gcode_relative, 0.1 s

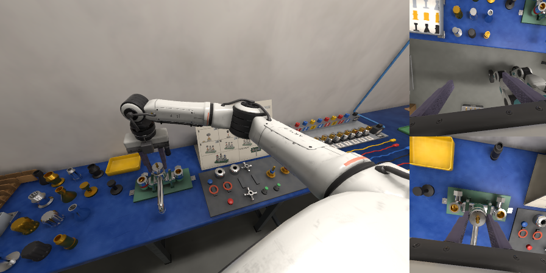R 528 -48 138, 0 0 -100, -25 -97 0, 45. L 319 360 312, 0 0 -100, 0 -100 0, 128. Base. Head -30 40. Camera 143 -42 577, 66 -38 -64, -50 -87 0

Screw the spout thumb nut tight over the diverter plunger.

T1 G91 G1 X0.0 Y0.0 Z0.0 A0.0 B0.0 C-11.5 S39.9
